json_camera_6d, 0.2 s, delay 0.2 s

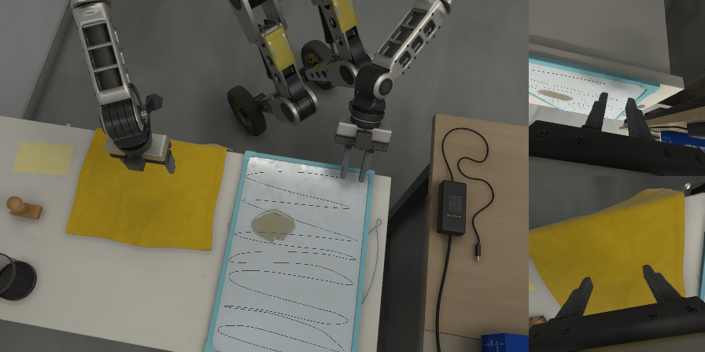R -241 -24 1010, 1 35 94, 99 15 -6, 80. L 195 -4 1050, -13 89 44, 98 18 -7, 30. Camera 1017, -1 -35 -94
{"right": {"position": [-0.241, -0.024, 1.010], "rotation": [0.159, -0.926, 0.342, 0.987, 0.146, -0.064], "gripper": 0.080}, "left": {"position": [0.195, -0.004, 1.050], "rotation": [0.142, -0.419, 0.897, 0.982, 0.176, -0.073], "gripper": 0.030}}

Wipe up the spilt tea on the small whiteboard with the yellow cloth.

{"right": {"position": [-0.254, -0.005, 1.043], "rotation": [0.163, -0.925, 0.344, 0.987, 0.152, -0.061], "gripper": 0.080}, "left": {"position": [0.196, 0.003, 1.068], "rotation": [0.142, -0.420, 0.896, 0.982, 0.177, -0.073], "gripper": 0.030}}
